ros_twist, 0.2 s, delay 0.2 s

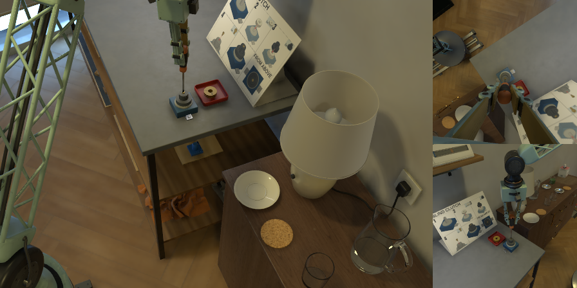R 644 567 251, 4 -4 -100, 63 78 -1, 32. Camera 251 -539 1266, 27 56 -78, 92 -39 4

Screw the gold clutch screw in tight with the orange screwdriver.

twist: {linear: {x: 0.008, y: 0.005, z: 0.000}, angular: {x: -0.01, y: -0.01, z: -1.53}}
gripper: {position: 0.000}
